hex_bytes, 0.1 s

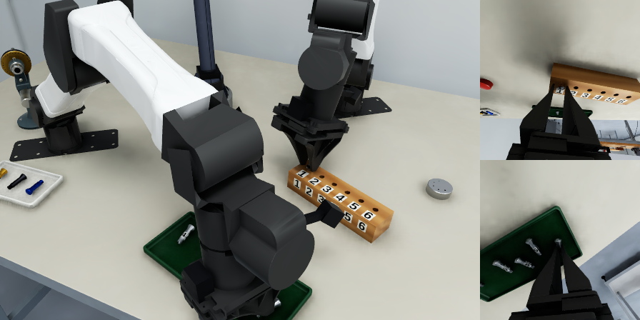R 36 459 298, 8 99 -11, 56 -14 -82, 7. L 121 427 548, -27 94 -23, 66 1 -75, 21. Camera 477, 0 61 79, 100 -1 0

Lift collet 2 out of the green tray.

8097F57AA8198417F1FFF7C480179D7F4798810B9B
